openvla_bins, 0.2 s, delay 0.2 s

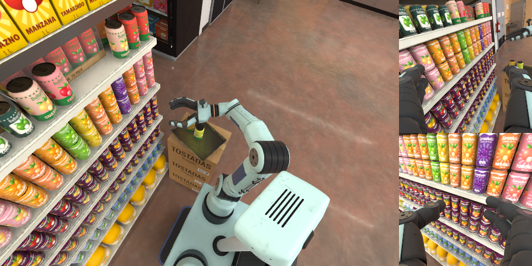R -123 -91 895, -100 7 4, -4 -85 53, 78, tips 0 -51 177, 15 49 178, -15 49 178. L -372 364 447, -23 -76 61, 94 1 35, 152, tips 0 92 177, 15 -91 178, -15 -91 178. Camera 2042, 11 -53 -84

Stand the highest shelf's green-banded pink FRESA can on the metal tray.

112 124 93 129 124 123 130 128 128 128 128 128 128 128 128 128 128 128 128 128 128 128 255 128 128 128 128 128 128 128 128 128
